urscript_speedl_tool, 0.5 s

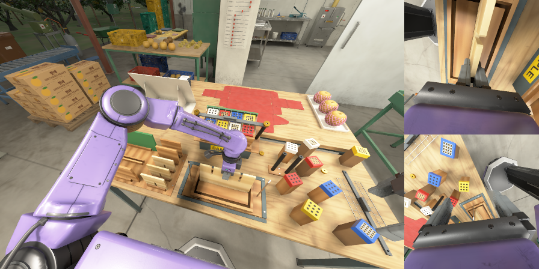R 427 355 87, -1 100 0, -55 0 -84, 94. L 106 563 280, -3 99 -11, 26 11 96, 12. Base. Head 13 47. Camera 676, 0 73 69, 100 0 0

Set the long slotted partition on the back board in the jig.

speedl(in_tool([0.000, 0.000, 0.000, 0.00, 0.00, 0.00]), a=5) # right
rq_move(0) # right
speedl(in_tool([0.000, -0.017, 0.032, -0.16, 0.00, 0.00]), a=5) # left
rq_move(255) # left
set_base([0.000, 0.000, 0.000])
set_head([0.00, 0.00])
